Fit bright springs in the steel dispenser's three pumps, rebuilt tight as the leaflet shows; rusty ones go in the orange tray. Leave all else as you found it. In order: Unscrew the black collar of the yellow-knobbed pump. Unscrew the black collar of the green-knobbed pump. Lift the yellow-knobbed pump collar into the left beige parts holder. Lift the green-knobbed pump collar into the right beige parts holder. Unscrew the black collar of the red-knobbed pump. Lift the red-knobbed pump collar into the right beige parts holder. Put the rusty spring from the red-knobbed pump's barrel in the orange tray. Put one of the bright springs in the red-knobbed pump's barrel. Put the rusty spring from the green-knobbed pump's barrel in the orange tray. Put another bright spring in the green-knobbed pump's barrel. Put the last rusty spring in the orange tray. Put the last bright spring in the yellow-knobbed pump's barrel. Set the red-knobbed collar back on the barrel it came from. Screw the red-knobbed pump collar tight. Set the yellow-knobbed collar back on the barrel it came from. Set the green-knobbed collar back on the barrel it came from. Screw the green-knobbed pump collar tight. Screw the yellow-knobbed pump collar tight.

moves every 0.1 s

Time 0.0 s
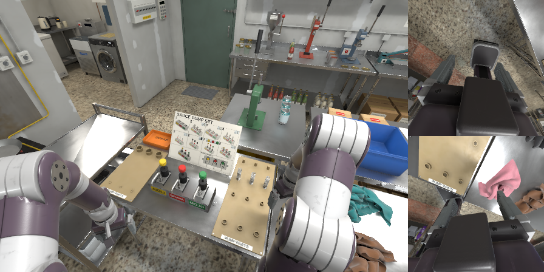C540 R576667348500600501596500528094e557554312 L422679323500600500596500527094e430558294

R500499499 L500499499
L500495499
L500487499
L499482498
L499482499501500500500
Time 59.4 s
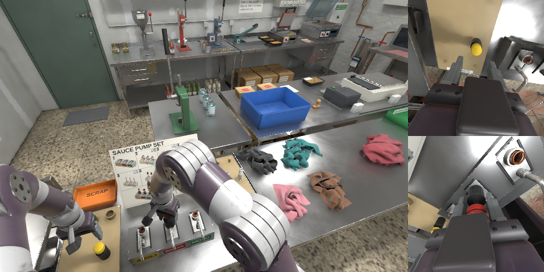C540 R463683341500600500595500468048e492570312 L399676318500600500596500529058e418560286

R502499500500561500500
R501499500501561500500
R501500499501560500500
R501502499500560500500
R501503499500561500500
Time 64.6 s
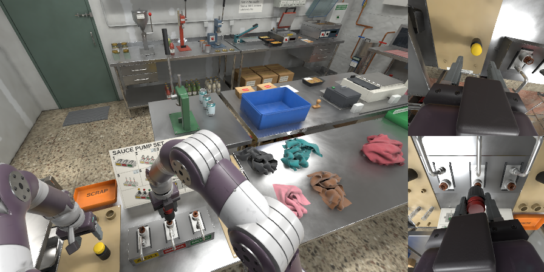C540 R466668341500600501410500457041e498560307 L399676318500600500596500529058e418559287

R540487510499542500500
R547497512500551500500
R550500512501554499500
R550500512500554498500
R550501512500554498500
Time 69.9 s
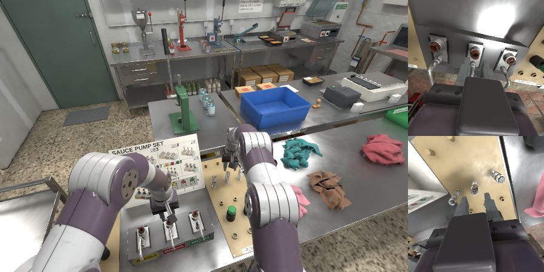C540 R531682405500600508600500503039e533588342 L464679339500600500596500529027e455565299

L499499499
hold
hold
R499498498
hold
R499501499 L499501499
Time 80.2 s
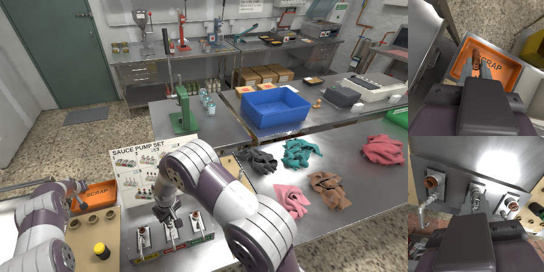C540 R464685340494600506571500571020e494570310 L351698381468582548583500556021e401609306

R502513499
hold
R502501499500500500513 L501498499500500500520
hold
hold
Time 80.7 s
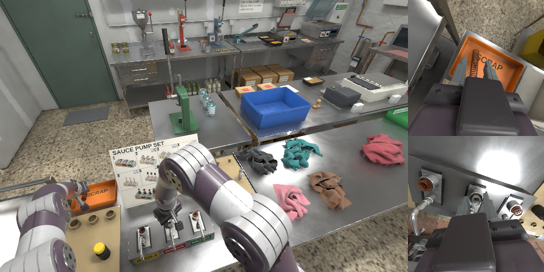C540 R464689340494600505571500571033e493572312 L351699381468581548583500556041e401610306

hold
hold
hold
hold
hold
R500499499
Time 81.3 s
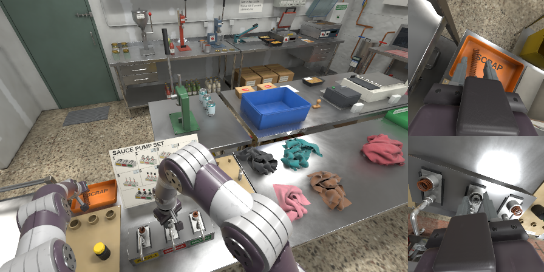C540 R464689340494600506571500571033e492572312 L351699381468581548583500556041e401610306

L502498498
hold
hold
L501499499
R501497500 L501497499
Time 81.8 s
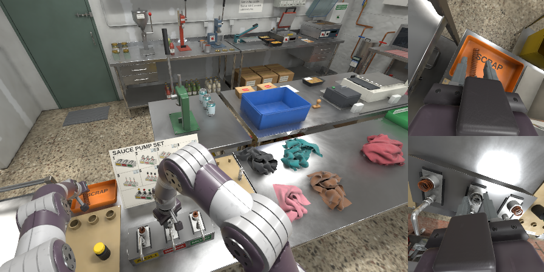C540 R463688340494600505571500571033e492572312 L351698381468581548583500556041e401610306

R501487500 L504485495
R502474501 L507471491
R508464507500503500500 L511457486499501500500
R516462516500505500500 L516452480497502499500
R526476528500509500500 L525458471492503497500
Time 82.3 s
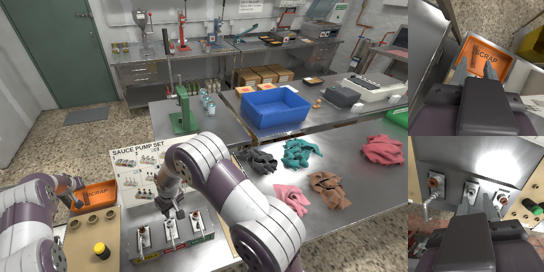C540 R467674345494600506574500567033e498563310 L356681374469583547584501554041e404591303

R533493537500511499503 L533471463488505495500
R536503542500512499500 L537485458484507493500
R536504543501513500500 L540493455482508492500
R537504542501513500500 L542496454481509491500
R537504541501513499500 L544497454482509490500
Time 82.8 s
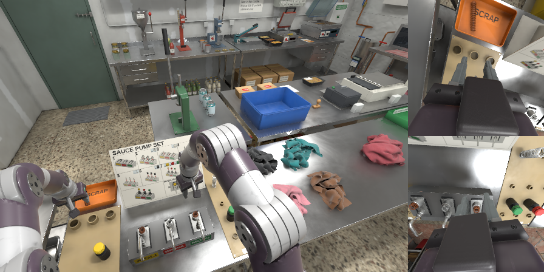C540 R485675367496600507587500549036e508566320 L375675352484596525591504542041e410572296

R537505541501513499500 L548497458483509490500
R537505542501513499503 L552497464485508491497
R537505541501513500500 L555498472487506493500
R537504542501513500500 L558499479489505494500
R537504542501513500500 L560499487492504495500
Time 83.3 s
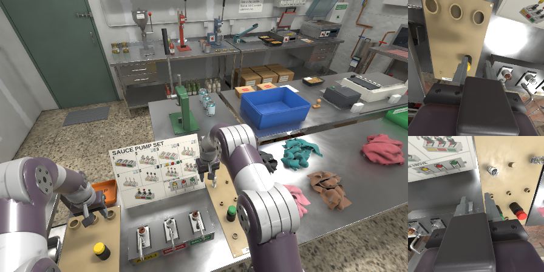C540 R504677388498600507596500528039e518575332 L402674337498600504595501531038e420563293

R535506539501512500500 L560499494495503497500
R526509528501509499500 L560500501
R516512517501505499500 L559500505498501498497
R507509507 L559500507499500498500
R502504502501501500500 L558501508500500499496
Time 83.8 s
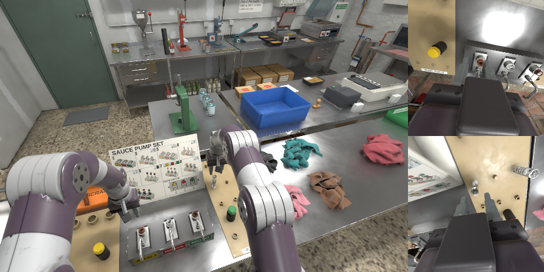C540 R513682399499600508599500517039e523584339 L433674338499600500596501529034e436561295

L559501508500500499500
L559501508
L559500508
L558500508500500499497
L558501508
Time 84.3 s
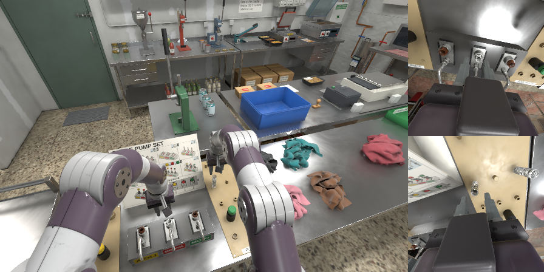C540 R513682399499600508599500516039e523585339 L463675343499600500596501529031e453564298

L559501508
L559500508
L555501508
L541507506
L525513503
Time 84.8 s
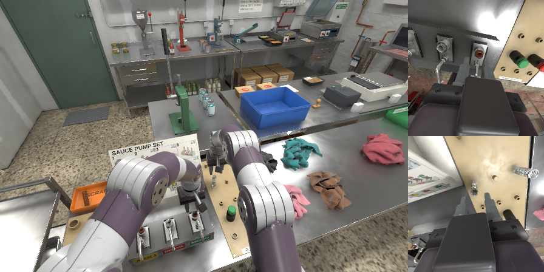C540 R513682399499600508599500516039e523585339 L488677347499600499596502529031e468570301

L510510500
L503504499
L500499499501500499500
hold
hold
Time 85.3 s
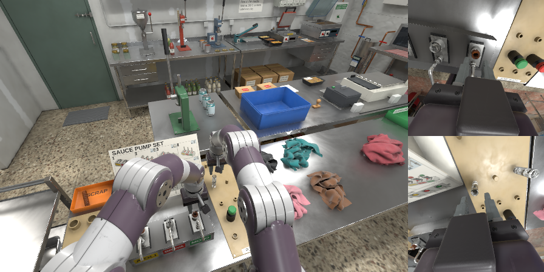C540 R513682399499600508599500517039e523585339 L490679347500600500596500529031e470572302

hold
hold
R498498498 L498500499
hold
L498500498
R499499499
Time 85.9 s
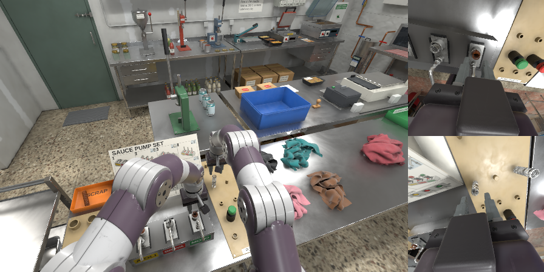C540 R513682399499600508599500516039e523584339 L489680347500600500596500529031e470573302

hold
hold
R498512500 L499507499
R497525502500499500500 L500515499
R497530502 L499521499
R498525502 L499522500
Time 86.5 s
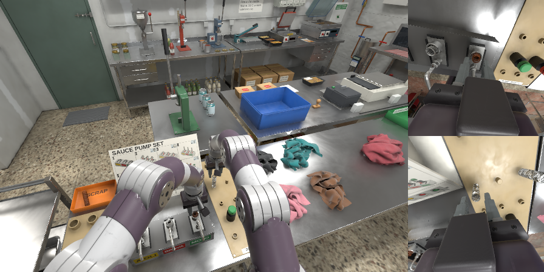C540 R512690400499600507598500517039e522592341 L489685347500600500596500529031e471576303

R499515500 L499519499
L500514498
hold
L499501498
hold
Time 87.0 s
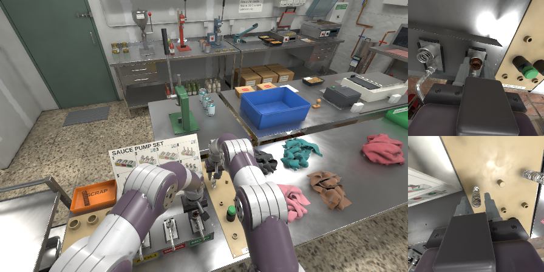C540 R512694401498600508598500517039e522595342 L490691347500600500596500529031e471581305

L499501499500500500497
hold
R499499499500500500474 L499501499500500500485
hold
hold
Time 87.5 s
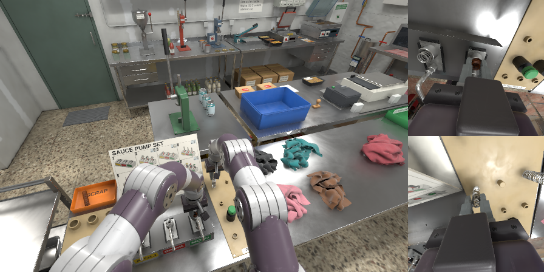C540 R512694401498600508598500517020e522595342 L489691347500600500596500529021e471581305

L499501498
hold
L499501498500500500490
R500498499500500500490
hold
hold
R499499498
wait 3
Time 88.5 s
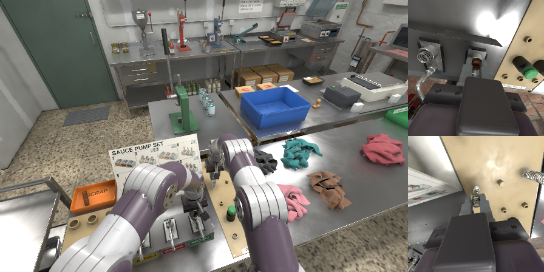C540 R512694401498600508598500517020e522595342 L489691347499600500596500529020e471581305

R499492499 L499492498
R499484500 L499482498
R500479499 L500471499
R500479498 L500465498
R499481498 L500461498
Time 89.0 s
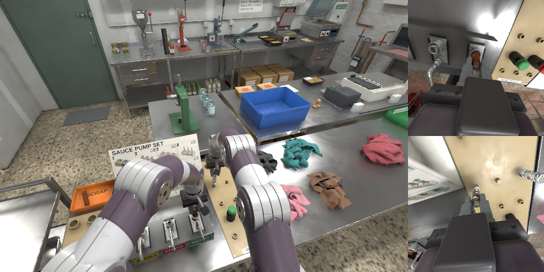C540 R512686401498600508598500517020e523589341 L490679347500600501596500529020e470573302

R499483499 L499461499
R499489499 L499467499
L499474499
L499485499
hold
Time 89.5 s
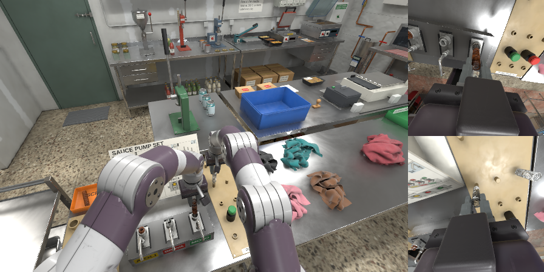C540 R512683401498600508598500517020e523587340 L489666347499600500596500529020e468565297

R500499499
hold
R499497498 L498499498
R497489492500499499500 L487499497
R494480485500498499500 L473499495500500499500
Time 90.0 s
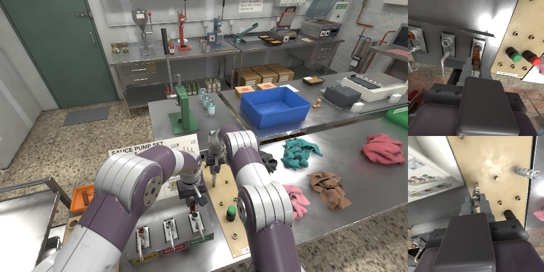C540 R511680399499600508598500518020e522585339 L486667346500600500596500529020e467564297

R489469477500497500500 L458499492
R486464470500495500500 L448498490
R484465464500494500500 L444498489
R482472459499493500500 L444498490
R481480455498492500500 L445499490
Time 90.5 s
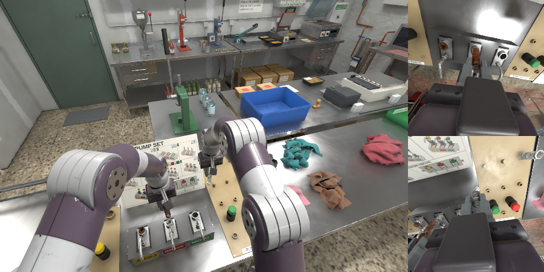C540 R504665382498600509596499528020e520566327 L460666343501600500596499529020e453559295

R480487453499491500500 L445499491
R479493452499490500500 L444499491
R479497451499490500500 L444499490
R479499452499490500500 L444499490
R480499454499490500500 L444499490
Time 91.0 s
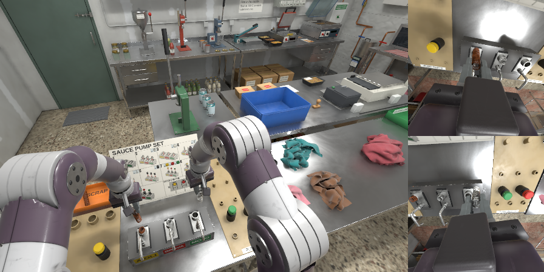C540 R493663358497600508590499544020e515556312 L431666339502600500596499529020e438557292

R484499462499492500500 L445499491
R489499471499494500500 L445499492501500502500
R494499484 L444500496502499502500
L444501501503499503500
L445503509505498504500
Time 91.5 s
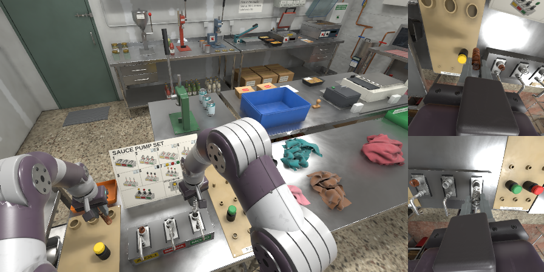C540 R489663348497600507586499550020e513553306 L402667337500600503595499530020e424559291

L447506516507496505500
L450508525509495507500
L454509532512495508500
L460510540514494508500
L464511545515493509500
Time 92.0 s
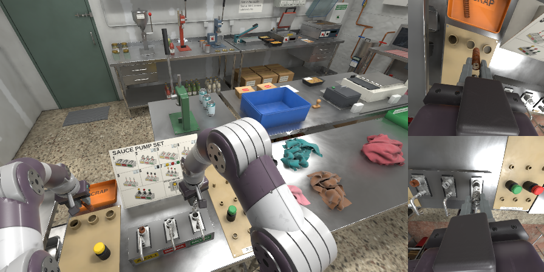C540 R489663348496600507586499550020e514553306 L378672354488597521592503539020e413569296

R501500499 L467511548516493509500
L469512549517494508500
L470511548518494507500
L471510546517494507500
L477508537514495506500
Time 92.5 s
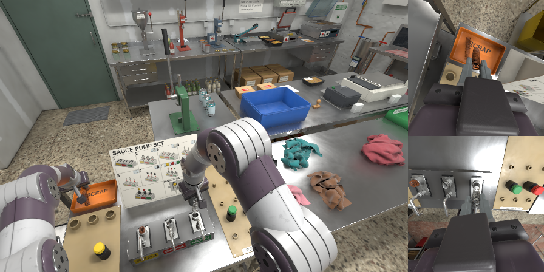C540 R489663348497600507586499550020e514553306 L362679378474586544587501550020e407586303

L484505527511496505500
L492501514507498503500
hold
hold
hold
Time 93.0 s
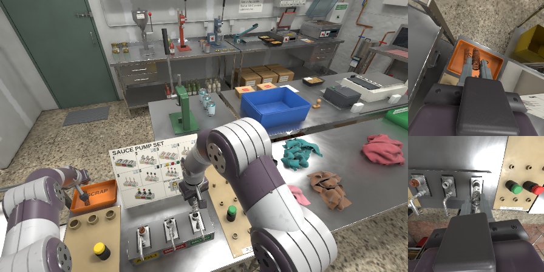C540 R489663348497600507586499550020e514553306 L359680383470581550586500552020e406592306

L501499500
hold
R502499500
hold
R502499499
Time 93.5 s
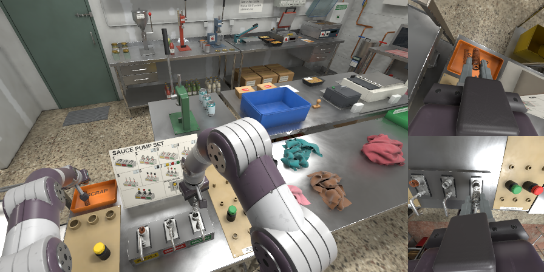C540 R489663348497600507586499550020e514553306 L359680383470581550586500552020e406592306

hold
hold
hold
R501505499
R501511499
R501514500500500501500
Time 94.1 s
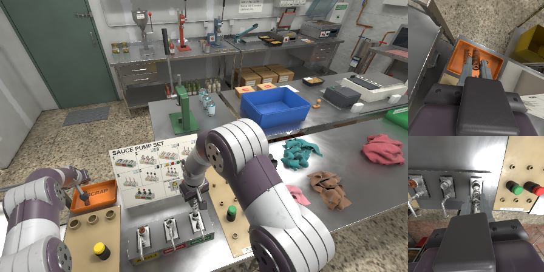C540 R489666348497600507586499550020e513554307 L359680383470581550586500552020e406592306

R501513500500501501500
R501510499
R501507499
R501505499 L501498499
R501505499
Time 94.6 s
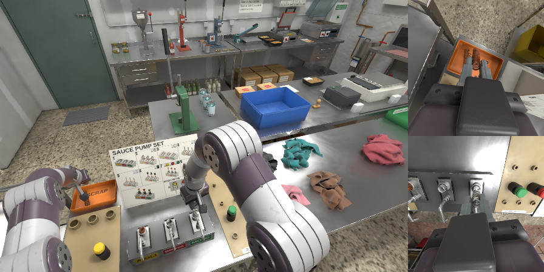C540 R489671349496600507587500549020e512557310 L359680383470581550586500552020e406592306

hold
R501501499
hold
hold
R501507499 L502510499
R501516499 L503522500
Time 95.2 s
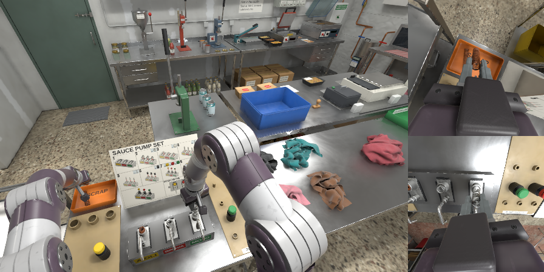C540 R489674349496600507587500549020e511558311 L359683383470582549586500552020e406594306

R501522499 L503532500
R501523499 L503534500
R501523499 L502530499
R501520499 L502522499
R501517498 L501511499
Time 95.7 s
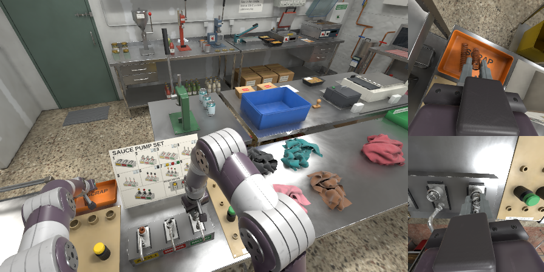C540 R489686348496600507587500549020e508567316 L360698383470582550586500552020e405606308

R502513498 L501503499
R501507499
R501502499500500500513 L502499499500501500520
hold
hold
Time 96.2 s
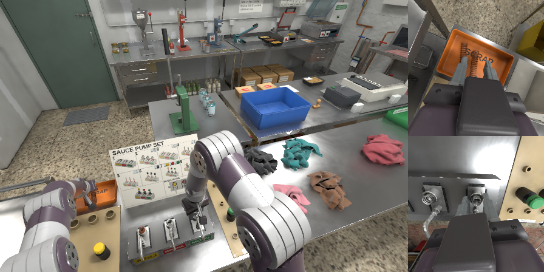C540 R489689348496600507587500550033e507569318 L360699384470581550586500551040e405607308

hold
hold
hold
hold
hold
L502498499
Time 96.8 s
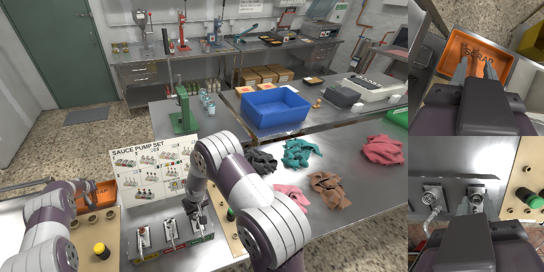C540 R489689348496600507587500550033e507569318 L360699384470581550586500551040e405608308

hold
hold
hold
R501486499 L503486495
R502472501 L506472491
R508463507500502500500e511474492 L509457486500500500500e502480497
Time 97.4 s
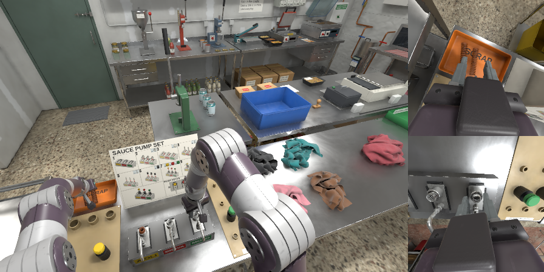C540 R490683348496600507587500550033e509565315 L362694382470581550586500551040e406601307

R516463514500504500500 L513453480498500499500
R526476526500507500500 L519457470493502498500
R533492535501510500503 L525469462488504496500
R537502540501511500500 L528482458484506494500
R538504540502511500500 L529492456483506493500
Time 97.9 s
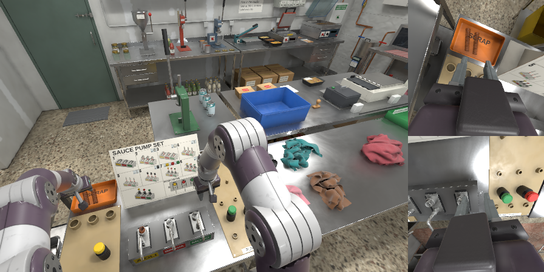C540 R502674363496600508593500538036e518561320 L371676366476589540589503546040e412580297

R538504540502511500500 L530496454482507492500
R538503539502511499500 L531497452482507491500
R539503540503511499500 L535497453482507491500
R539504540503511500500 L540497455483507491497
R539504540502511500500 L546498462486506492500
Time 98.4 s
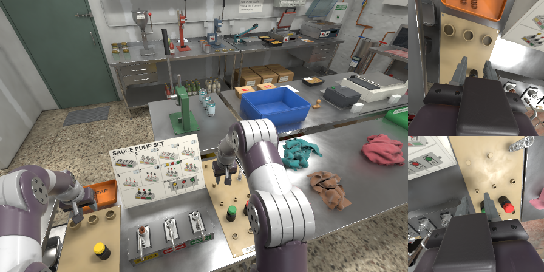C540 R522676384498599512598500519036e529569330 L388675343493599513594503534037e417569291

R538504540502512499503 L551498469489504494500
R538504540503512499500 L554500478491503495500
R538504539503511500500 L555500485494502496495
R538504539503511500500 L556501491
R535505537502510500500 L557502496499501499497
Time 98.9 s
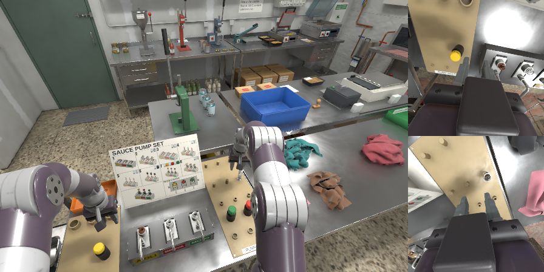C540 R539678402500599514600500501039e539582339 L412675332499600501596501530032e429563289

R526509527502508500500 L557502498499501499500
R516512516502505499500 L553503498
R508508507 L538508498
L522513498
L509510499
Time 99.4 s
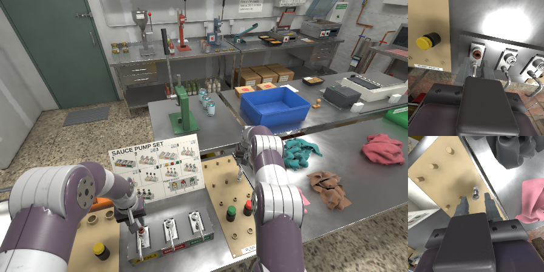C540 R549682413502599516600500491039e542592343 L436678332499600500596501529029e440564291

hold
hold
hold
hold
hold
R498499498 L499500499
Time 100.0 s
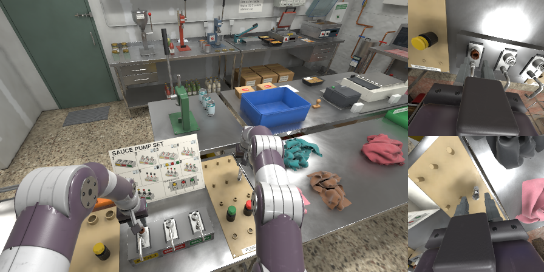C540 R549682413502599516600500491039e542592343 L437679332500600500596500529029e440564292

L498500499
hold
hold
hold
R499511498 L500507498
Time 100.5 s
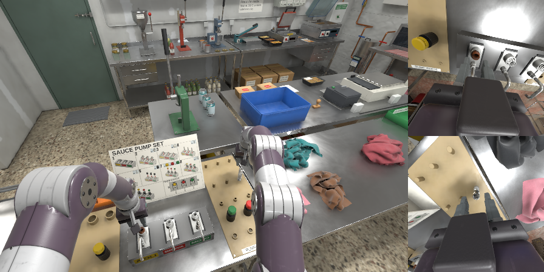C540 R549682413502599516600500491039e542592343 L437680332500600500596500529029e440565292

R499524497500500501500 L500516498
R499530497 L499522498
R499525498500500500500 L499523499
R499514498 L500520499
L500514499
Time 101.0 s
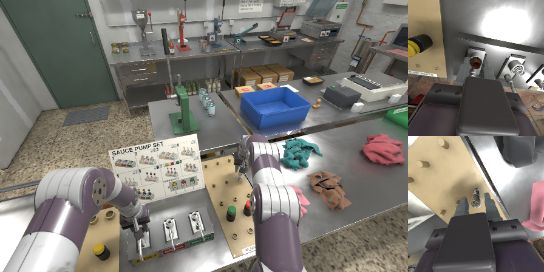C540 R548694412501599515600500491039e542600345 L437691331500600500596500529029e440572296

R500498499 L499506498
L499501498
hold
hold
R499499499500500500474 L499501498500500500484
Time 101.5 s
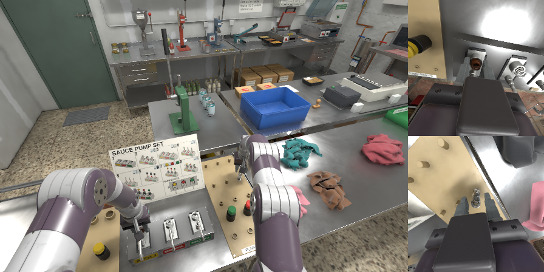C540 R548694412501599515600500491038e542601345 L437692332500600500596500529028e439573297

hold
hold
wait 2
L500501498500499500490
R499498499500500500490
hold
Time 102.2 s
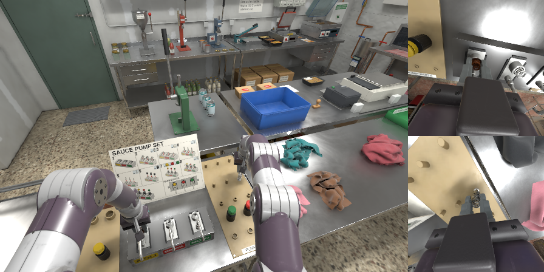C540 R548694412501599515600500491020e542601345 L437691332499600500596500530020e440573297

hold
R500499498
hold
hold
hold
R499491499 L499493499
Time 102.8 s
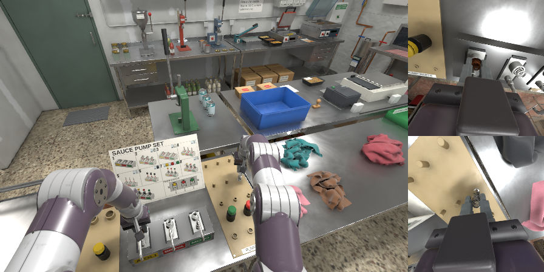C540 R548694412501599515600500491020e542601345 L437691331500600500596500530020e440573297

R499484499 L499483498
R499479499 L499471499
R500479498 L500464498
R500480499 L500461498
R500483499 L500462499
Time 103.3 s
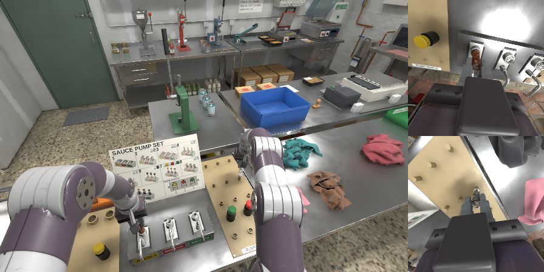C540 R548684412501599515600500491020e542594344 L437675331500600501596500529020e440563290

R499490499 L500467499
L499475499
L499486499
hold
hold
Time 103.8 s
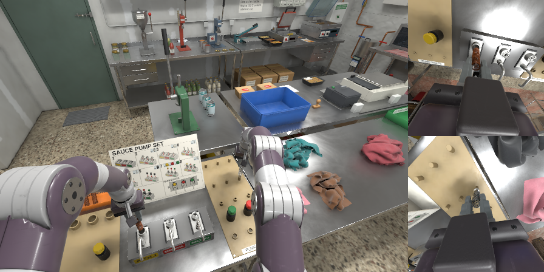C540 R548683412501599515600500491020e542592343 L437667332500600500596500530020e441557285

L500499498
R498497497 L497499498
R490491492500498500500 L485499498500501500500
R480485485500496500500 L471499499
R470477478500494499500 L456498499
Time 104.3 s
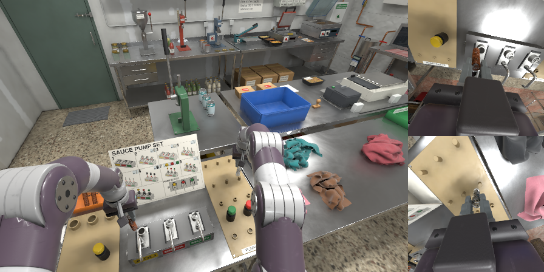C540 R543679408501599516600500495020e540587341 L429667331500600500596500529020e437557285

R463473473500492499500 L446498499
R459472470499491500500 L442499502501499501500
R459474469499490501500 L442500505502499502500
R458478469499490501500 L444502512504499503500
R457481469499489500500 L446504520506498505500
